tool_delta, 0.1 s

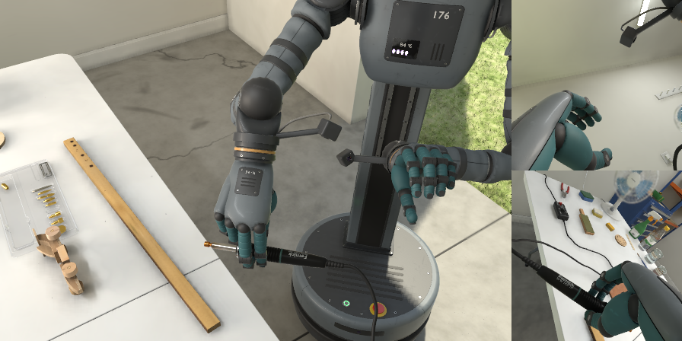R 3 607 499, 3 100 -6, -23 -5 -97, 18, tips 16 31 124, 24 63 125, 7 64 125, -10 43 56, -22 42 51. L 232 545 536, -8 9 -99, 1 100 9, 43, tips 15 -18 124, 21 -75 125, 4 -76 125, -12 -77 122, -27 -79 109. Camera 771, 0 67 74, 100 0 0

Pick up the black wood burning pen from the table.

R544495484504499495485t502520494i499490497m499491496r500500500l500500500 L500500500500500500501t500500500i500500500m500500500r500500500l500501500
